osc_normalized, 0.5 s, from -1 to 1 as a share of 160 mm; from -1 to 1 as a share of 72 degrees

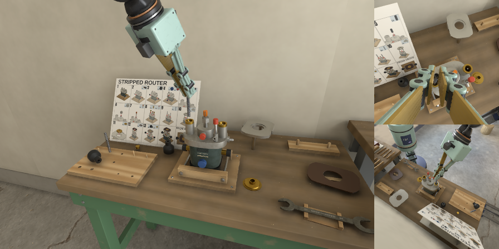R 908 27 1068, 4 -49 -87, -100 -6 -2, 9. Base. Camera 397 441 1276, 70 -55 -45, -64 -76 -6

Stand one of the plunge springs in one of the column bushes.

[-0.002, -0.001, -0.006, 0.001, 0.005, -0.002, 1.00, 0.000, 0.000, 0.000]
